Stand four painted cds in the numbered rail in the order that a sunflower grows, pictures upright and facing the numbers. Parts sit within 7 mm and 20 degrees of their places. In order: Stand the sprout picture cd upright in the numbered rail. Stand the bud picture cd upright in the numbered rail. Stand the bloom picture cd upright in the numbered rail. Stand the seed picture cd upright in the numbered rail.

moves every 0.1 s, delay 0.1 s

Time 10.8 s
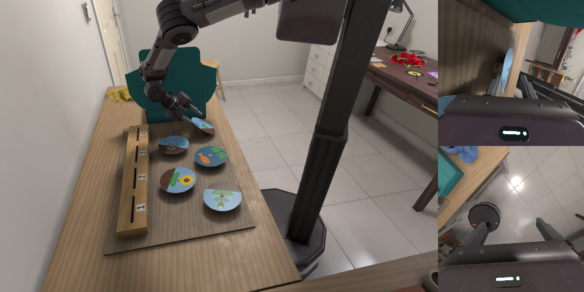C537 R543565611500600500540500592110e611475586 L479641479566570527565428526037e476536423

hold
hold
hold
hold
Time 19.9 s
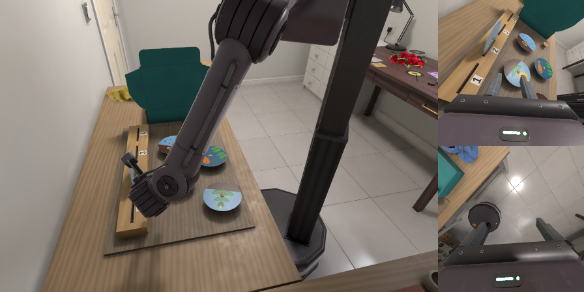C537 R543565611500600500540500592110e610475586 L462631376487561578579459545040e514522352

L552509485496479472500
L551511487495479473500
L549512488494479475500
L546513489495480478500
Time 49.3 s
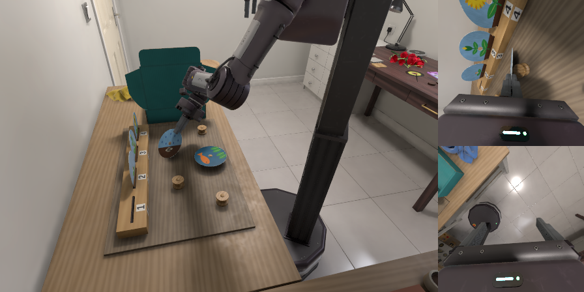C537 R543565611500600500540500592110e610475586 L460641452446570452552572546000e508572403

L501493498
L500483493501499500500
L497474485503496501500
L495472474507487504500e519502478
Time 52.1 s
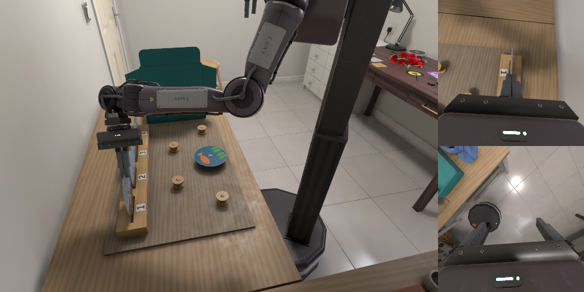C537 R543565611500600500540500592110e610475586 L436627377513581443402501479000e517572388

hold
hold
L502500500
L503501500499501501500
L502502498
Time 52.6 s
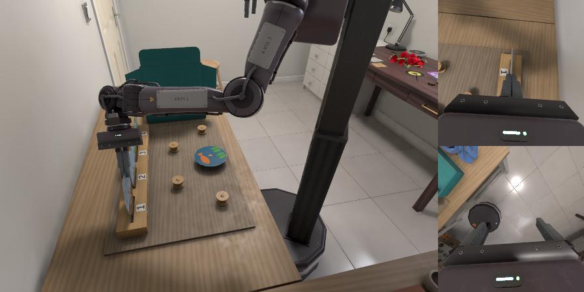C537 R543565611500600500540500592110e610475586 L436627377512581443402500480000e517572388

L502503497500500500500
L502504496
L501504497
L502505497
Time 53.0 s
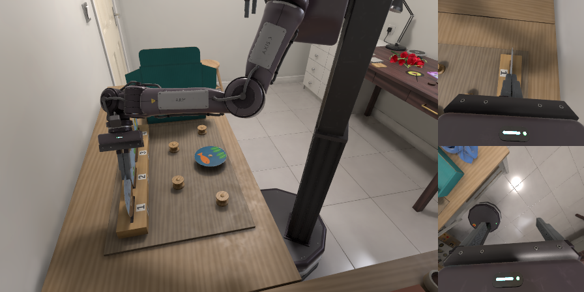C537 R543565611500600500540500592110e610475586 L436628376512581442402500480000e518572388

L502506498
L501505498
L501505499
L501505500
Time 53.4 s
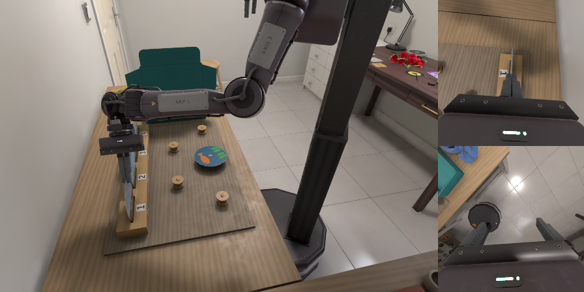C537 R543565611500600500540500592110e610475586 L436631375512581442402500480000e518572388

L501505500
L501505500
L501505499
L501505499
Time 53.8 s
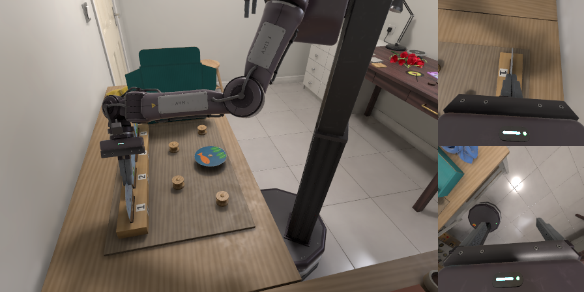C537 R543565611500600500540500592110e610475586 L436633376512581442402500480000e517572388

L501508499
L500500499
L501500498
hold
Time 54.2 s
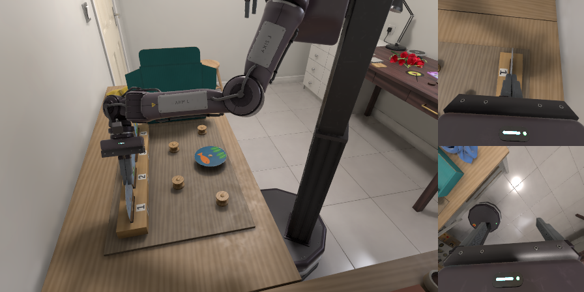C537 R543565611500600500540500592110e610475586 L436633376512580442402500480000e516571388

hold
hold
hold
L501500500500500500518
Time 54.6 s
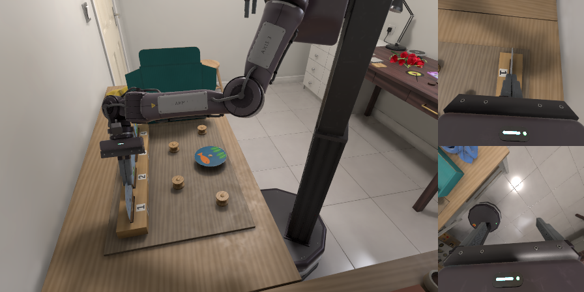C537 R543565611500600500540500592110e610475586 L436633376512581442402500480000e517572388

hold
L501500499
hold
hold
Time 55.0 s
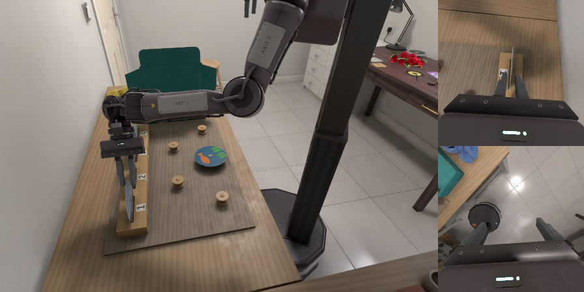C537 R543565611500600500540500592110e610475586 L437633375512581442402500480019e517572388

hold
hold
hold
hold
L501496501500500500540
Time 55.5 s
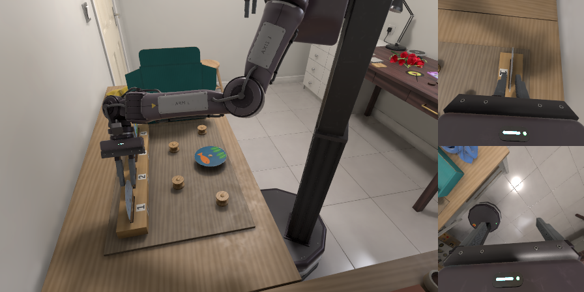C537 R543565611500600500540500592110e610475586 L437633376512581442402500480019e517572388

L501490503500500500540
L505479508500500500540
L509468512501500501540
L514467513503501503535
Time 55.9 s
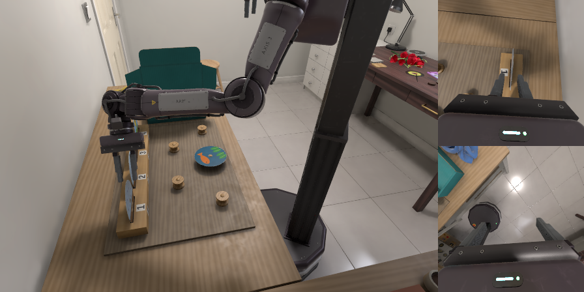C537 R543565611500600500540500592110e610475586 L437629378512581442402500480035e518572388

L519471511504503505500
L521477509506505508500
L520481508508507511500
L520484508510508513500
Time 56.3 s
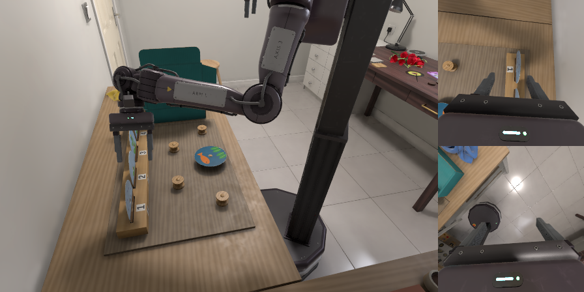C537 R543565611500600500540500592110e610475586 L444616383502585447401493484070e530576387

L521485508510508514500
L521486507509507513500
L520487505507506510500
L517489503505504507500
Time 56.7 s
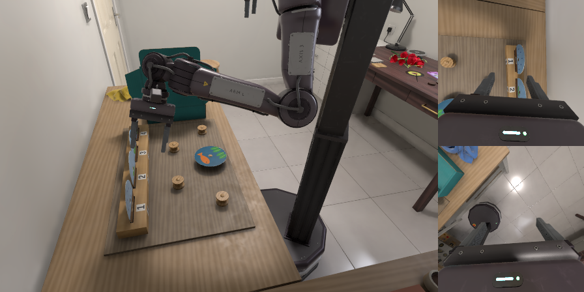C537 R543565611500600500540500592110e610475586 L453609386479590462403475494070e552579391

L513492502503502504500
L508496501
L504498499
L502500499500500500500
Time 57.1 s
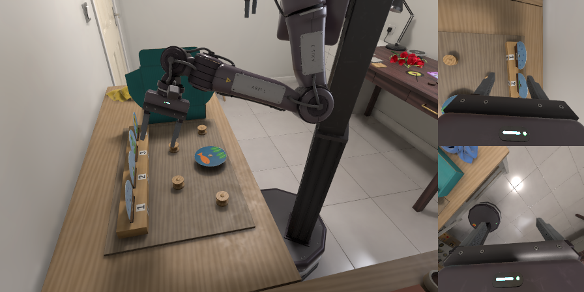C537 R543565611500600500540500592110e610475586 L459605388471590467405468496070e562580396

hold
hold
hold
hold
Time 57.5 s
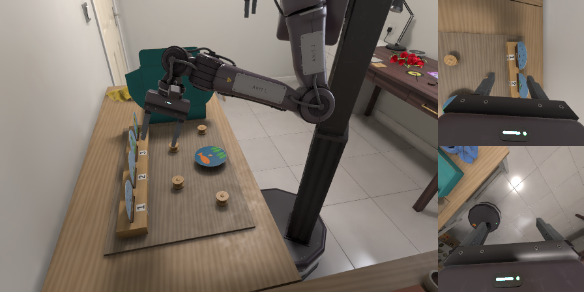C537 R543565611500600500540500592110e610475586 L460605388471590467405468496070e562579396

hold
hold
hold
hold
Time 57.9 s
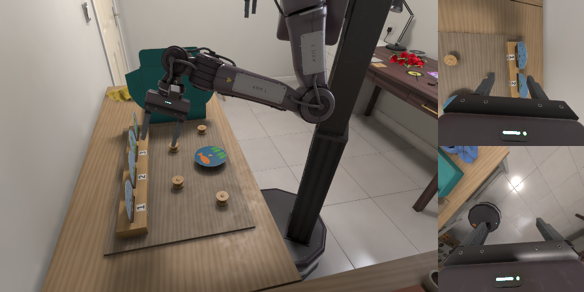C537 R543565611500600500540500592110e610475586 L460605388471590467405468496070e562579396

hold
hold
hold
hold
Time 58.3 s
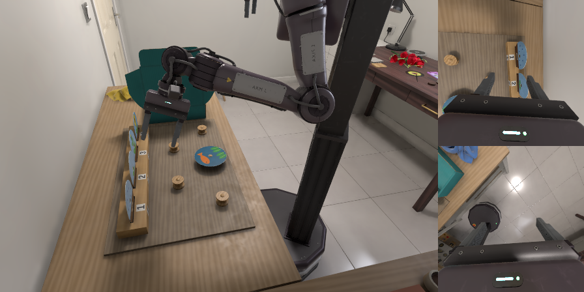C537 R543565611500600500540500592110e610475586 L460605388471590467405468496070e562579396

done
